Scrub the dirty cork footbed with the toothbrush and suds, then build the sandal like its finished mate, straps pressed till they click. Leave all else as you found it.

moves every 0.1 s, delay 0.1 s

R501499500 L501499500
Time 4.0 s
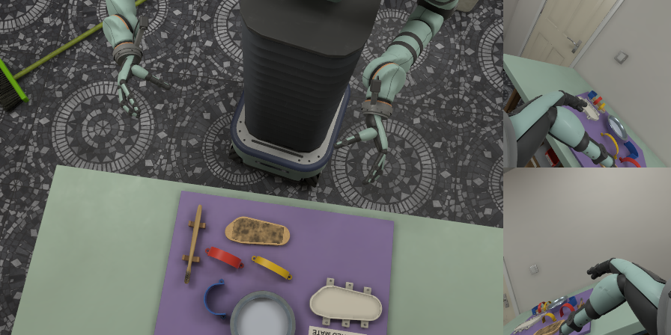C574 R449748363575516436443465425081t513490603i518589604m503590605e429731477 L557749325423513438437481575081t513510603i518411604m503411605e617757428

R501501500 L501502500
R501507500e496504499 L501508500e500508500
R501516500e493510498 L501515500e500517499
R500522499e494516497 L500522500e500522500
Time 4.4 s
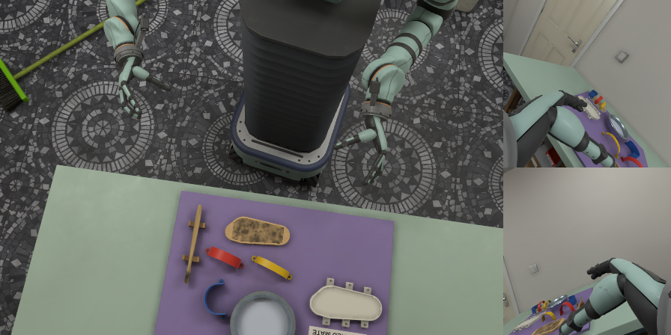C574 R449753363575516436443465425081t513490603i518589604m503590605e428733477 L558754325423513438437481575081t513510603i518411604m503411605e617760428

R500525499501500500500e495518497 L500526499e498521502
R501524500e496517497 L501525499501500500500e498520502
R501520500e496517498 L501521500e499519501
R501517500e496516498 L501517501e500519500
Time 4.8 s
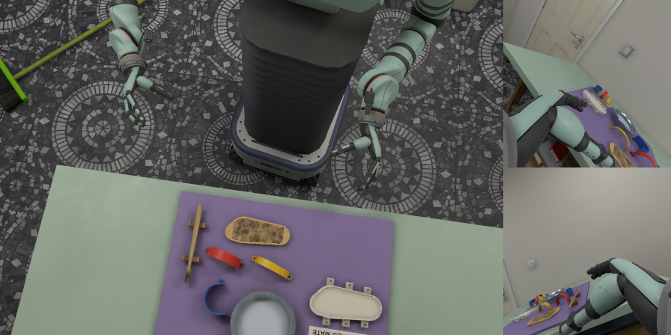C574 R449764363575517436443466425081t513490603i518589604m503590605e426741475 L557765325423514438437481575081t513510603i518411604m503411605e617769429

R501518500e496516498 L501518500e500519500
R501517500e496516498 L501518500e500519500
R501515500e496515499 L501515500499500500500e500519500
R501511501499500500500e495513500 L501511501e501519498
